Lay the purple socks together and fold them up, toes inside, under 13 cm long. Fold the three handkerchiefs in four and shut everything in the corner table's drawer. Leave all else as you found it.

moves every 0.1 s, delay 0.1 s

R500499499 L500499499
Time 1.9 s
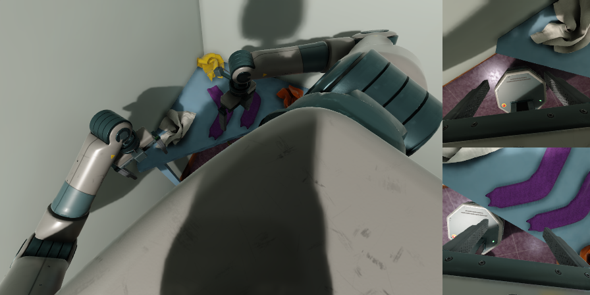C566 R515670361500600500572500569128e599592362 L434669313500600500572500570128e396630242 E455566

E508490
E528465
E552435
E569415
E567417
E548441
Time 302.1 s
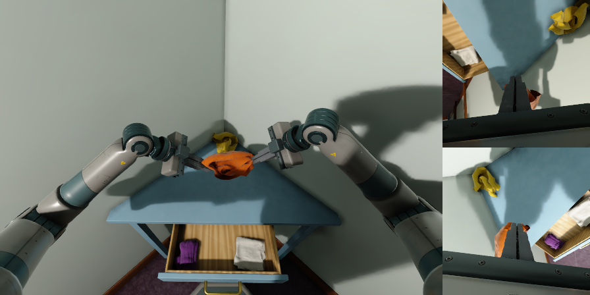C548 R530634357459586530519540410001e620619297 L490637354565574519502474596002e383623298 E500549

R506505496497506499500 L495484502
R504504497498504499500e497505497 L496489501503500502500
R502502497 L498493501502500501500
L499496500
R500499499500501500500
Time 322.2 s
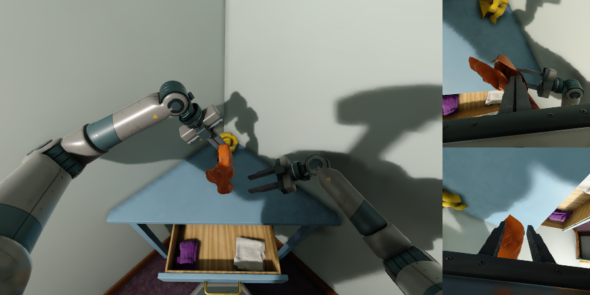C548 R529673356421561509493505400049e617636272 L505628365551585508581448527002e396596328 E500549

hold
hold
hold
hold
hold
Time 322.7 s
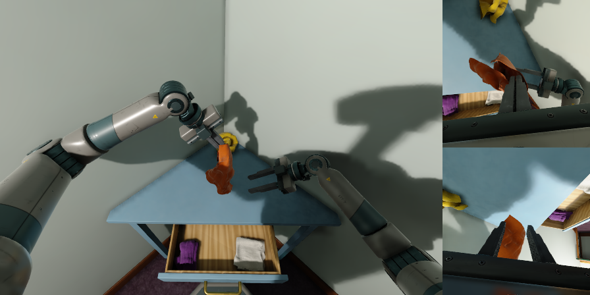C548 R529673356421561509493505400049e617636272 L505628365551585508581448527002e396596328 E500549

hold
hold
Le505507499
Le510517496
Le516527493
L500499498e521533491
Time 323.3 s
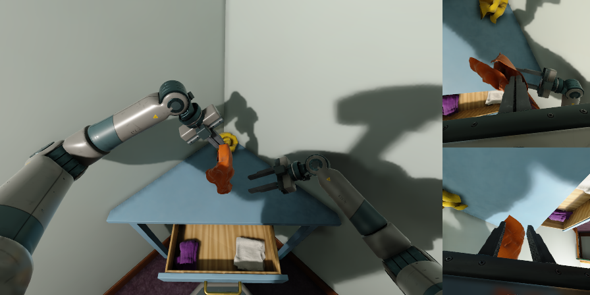C548 R529673356421561509493505400049e617636272 L505628365551585508581449527002e397600327 E500549

Le524535490
Le521529491
hold
hold
hold
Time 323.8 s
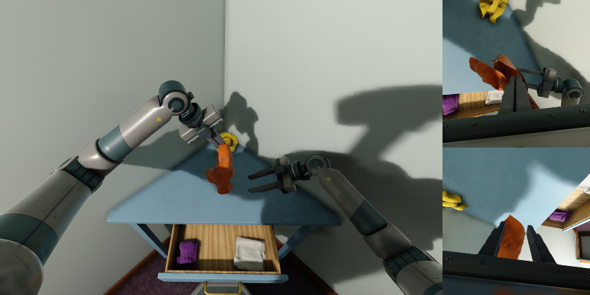C548 R529673356421561509493505400049e617636272 L505628365551585508581449527002e404609324 E500549

hold
hold
L499500505501499501500
L499501512503498503500
L499503523506496506500
L499506532509494509500
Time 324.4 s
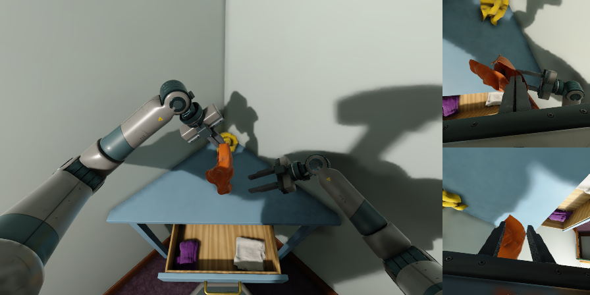C548 R529673356421561509493505400049e617636272 L505628368549586511582450527002e405608325 E500549

L498508541511492512500
L498510546513491514500
L498512547514491515500e524489515
L498512544514492514500e524491513
L498513536513493513500e522495509
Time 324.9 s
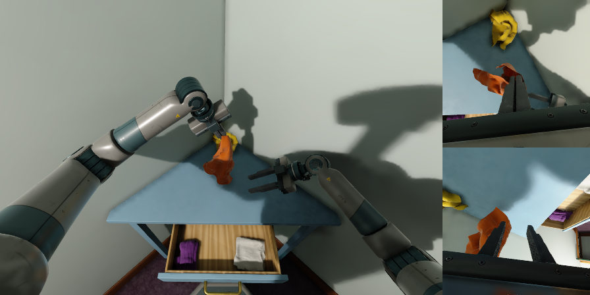C548 R529673356421561509493505400049e617636272 L505633385532590529587460529002e413604331 E500549

L498513527512495511500
L498516514509496509500
R499499499 L498518505507497506500
L499520497505498505500
L499522493504498504500
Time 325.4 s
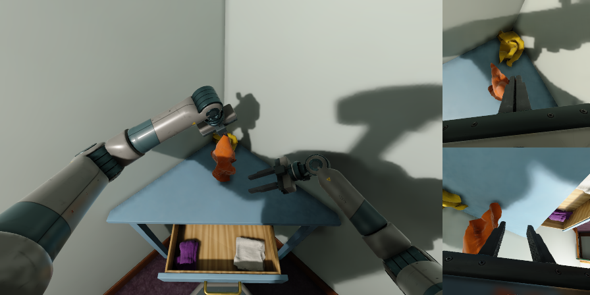C548 R529673356421561509493505400049e617636272 L504639392519589541590467530002e417604332 E500549

L499522490503499503500
L499521488502499503500
L499519485
L499518481
L498517477500500502500
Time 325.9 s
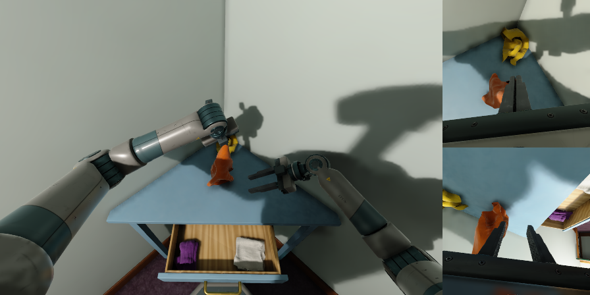C548 R529673356421561509493505400049e616636272 L504648388515588544590469530002e417609329 E500549

L497516473e497516489
L496516469
L496515467499500502500
L496513469
L496511471
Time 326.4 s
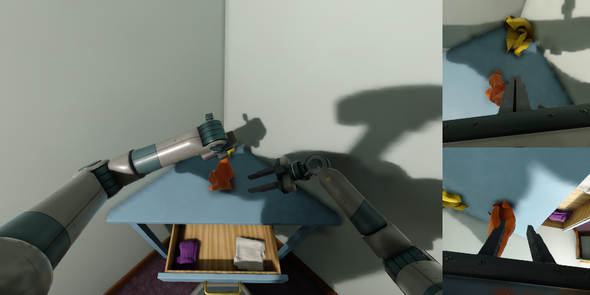C548 R529672356421561509493505400049e617636272 L503654376513589544591472530002e415614325 E500549

L497509477
L497506482
hold
L499501494
hold
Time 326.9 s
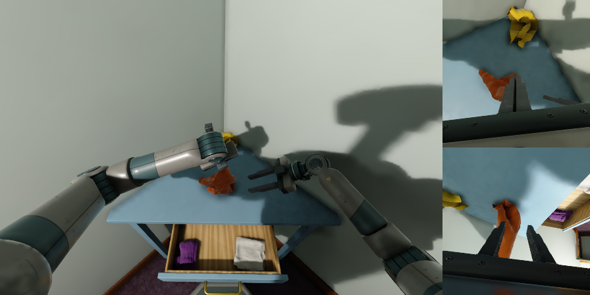C548 R529672356421561509493505400049e617636272 L502657370513589544591472530002e414617322 E500549

hold
hold
hold
hold
hold
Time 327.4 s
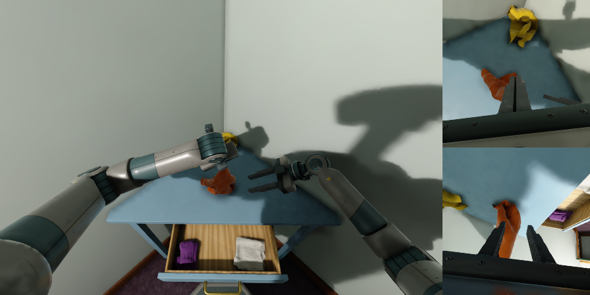C548 R529672356421561509493505400049e617636272 L502657370513589543591472530002e414617322 E500549

hold
hold
hold
hold
hold
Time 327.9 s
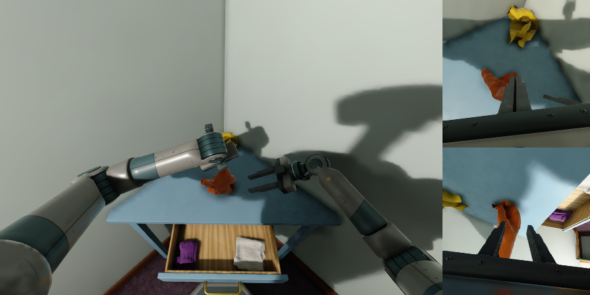C548 R529672356421561509493505400049e617636272 L502657370513589543591472530002e414617322 E500549

L499500495
L499502490499500501500e498497502
L498506481498500501500e495494503
L498509474497501501500e494496501
L498512467496501501500
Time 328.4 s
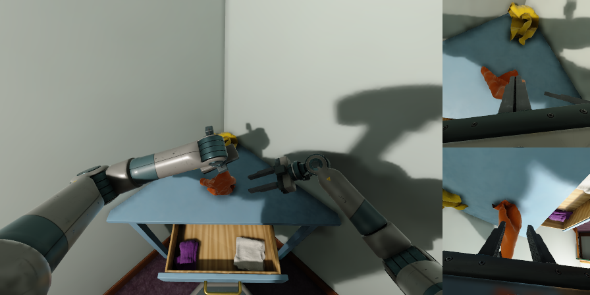C548 R529672356421561509493505400049e617636272 L502658366512590542591473531002e413616323 E500549

L498515463496501501500
L498516462495501501500
L499517463495501500500e495507493
L499517466495501500500e494501497
L499518468495501500500e494500498
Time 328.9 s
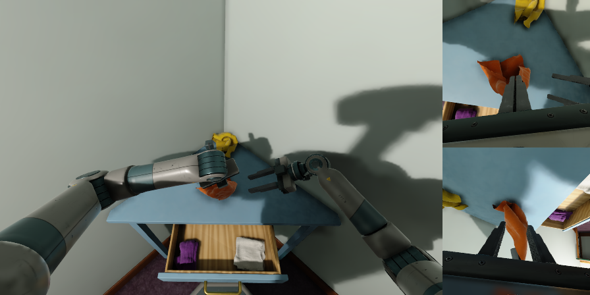C548 R529672356421561509493505400049e617636272 L502665352512592537592476531002e411619320 E500549

L498520471494501500500
L499522471493502500500
L499524472493502499500
L499524473493502499500
L498525474493501499500
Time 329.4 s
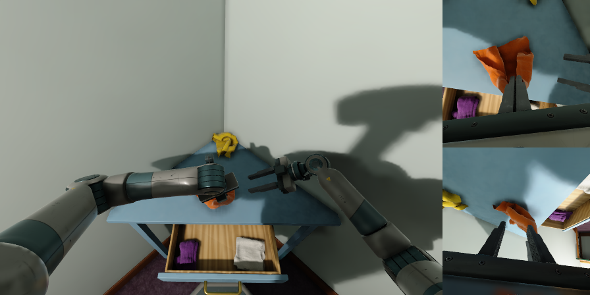C548 R529672356421561509493505400049e617636272 L502674341513595528593478531002e409621317 E500549

L498525475493501499500
L498525477494501499500
L499524479494502498500
L499524481494502498500
L499523483494502498500
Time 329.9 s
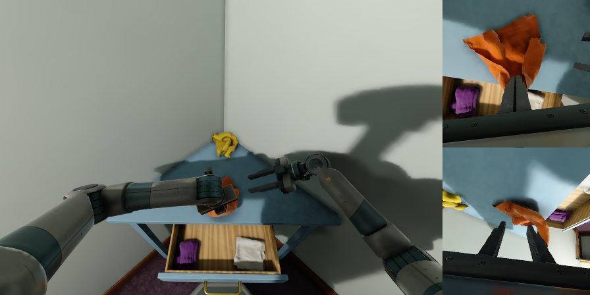C548 R529672356421561509493505400049e617636272 L501684333515597519593479531002e407625312 E500549

L499521485495501498500
L499517488496501499500
L499511492
hold
hold
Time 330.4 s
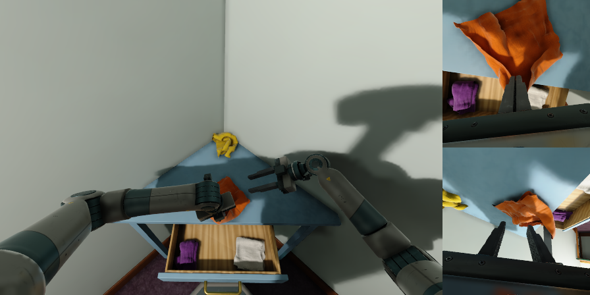C548 R529672356421561509493505400049e617636272 L501690329517598515593480531002e406627309 E500549

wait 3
R500500499500499498500
R500500499500499496500
R502502498499499493500
R503503498499499489500
R504505497498499486500
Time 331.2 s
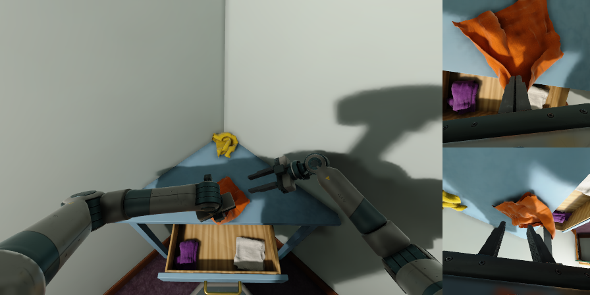C548 R530673356424565508494505400049e617635274 L501690329516598515593480531002e406628309 E500549

R505506497498499483500
R506506496498499480500
R507507496498499479500
R507507496498498478500
R507508496498498478500
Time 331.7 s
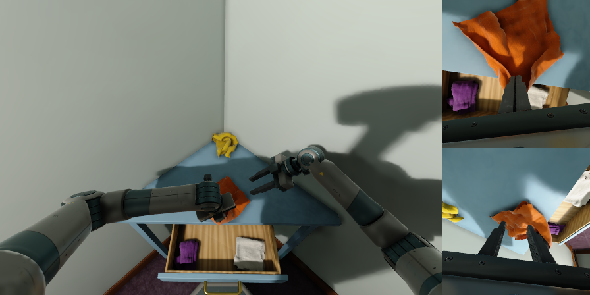C548 R532676355441581505496503400049e617631282 L501690329516598515593480531002e406627309 E500549

R506507496498498478500
R506507497498498479500
R506506498499499481500e484497523
R505505498499499483500e484498519
R504503497499499487500
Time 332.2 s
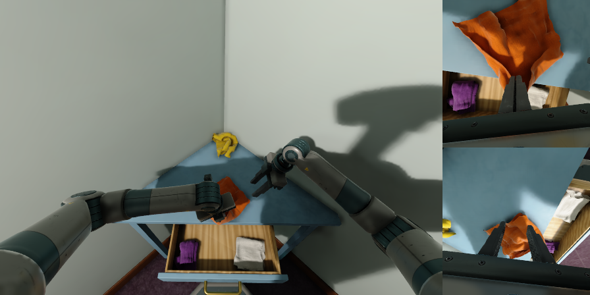C548 R535679353468595501500501400049e613629291 L501690329516598515593480531002e406627309 E500549

R502501498500499491500
R501501498500499495500
hold
hold
hold
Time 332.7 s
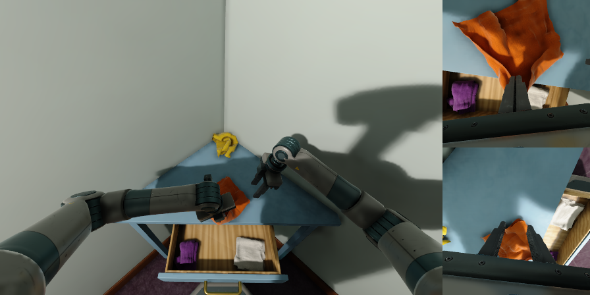C548 R535680353476597500501500400049e610629293 L501690329517598515593480531002e406628309 E500549

L500500499500500500515
hold
L500499498
hold
hold
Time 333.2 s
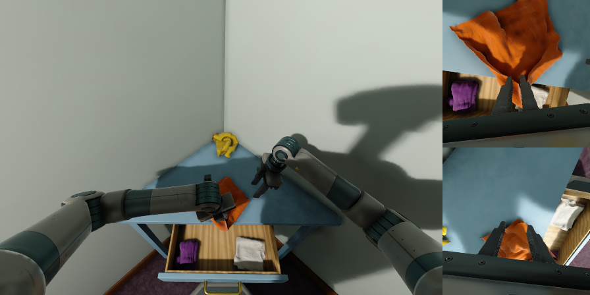C548 R535680353476597500501500400049e610629293 L501690329517598515593480531017e406628309 E500549

L499499499
L499499499500500499518
hold
L499497498500500500517
L499491498500499500500
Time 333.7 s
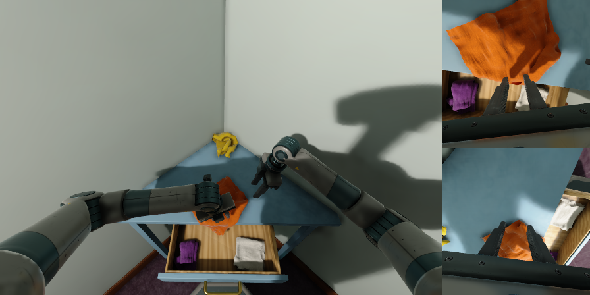C548 R536680353476597500501500400049e610629293 L501690329517597514593479531037e406628309 E500549

L499483497500497500500e501499502
L498473497499495499500e500497504
L496465497498493499500e500495506
R499499500 L495464498498491499500
R497499501500499499500 L493469498498490499503
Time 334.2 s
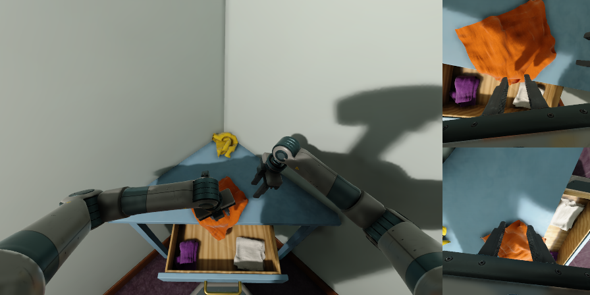C548 R536680353476597500501500400049e610629293 L500680328517598514590479537037e405626311 E500549

R495499504500497499500 L493479499497488499500
R493499506500496499500 L491489501497486500500
R490500509500495498500 L489496504496482500500
R488500511500494498500 L487500506496479500500
R486500513500492498500 L486501508496477499500
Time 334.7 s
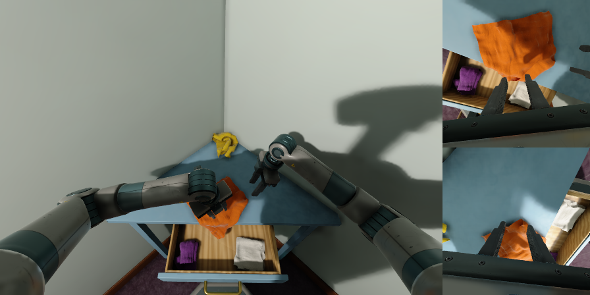C548 R533680356477597499506500400049e607628297 L497675329515598513581480556040e405626310 E500549

R486500515501492498497 L484501509495475499500
R485500515501491498500 L484501511495475499500
R484500515501492498500 L483502512495474499500
R485500515501492498500 L483503511495474499500e492498497
R485500515501492498500 L483502512495473499500e490495500
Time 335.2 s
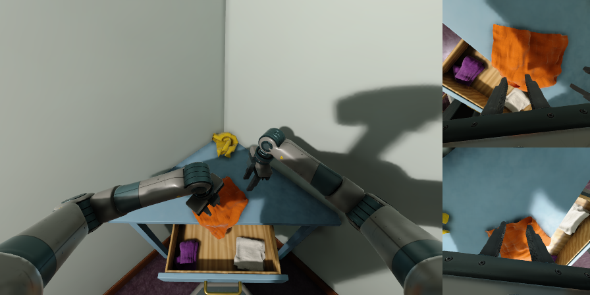C548 R527681362480598497517500401046e600626305 L491676333512599511557484581040e403628307 E500549

R485501515501492498500 L483502513495474498500
R485500515501491498500 L483502513496474498500
R485501515501491497500 L484502513496474497500
R485500515501491497497 L484502513496474497500
R485500515501492498500 L483502513496474497500
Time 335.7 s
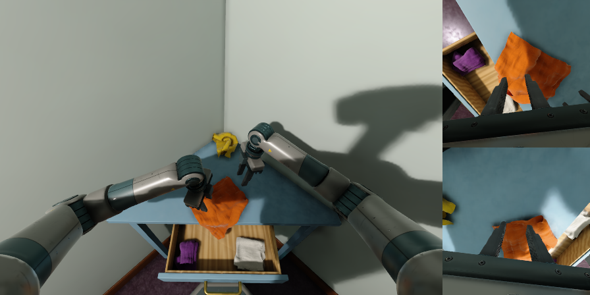C548 R522681368484599495528500404043e593623312 L485677339512599508525489596040e399628305 E500549

R485500515501492498500 L483502513496474497500
R486500515501492498500 L483502513496473496500
R486500515501492498500 L484503513497473496500
R486500514501492498500 L484503513497473496500
R486500514501492498500 L484502513498474496500
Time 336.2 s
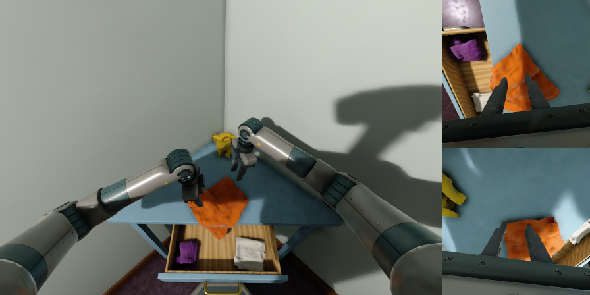C548 R516682374487599494539500408043e585620318 L478679344514599507489494599040e396630300 E500549

R486500514501492498500 L483502513498474495500
R486500514501492498500 L484502513498475495500e495507486
R488500513502493498500 L486502512498478496500
R490500511501494499500 L489502510499481496500
R493500507501495499500 L492501507500486498500
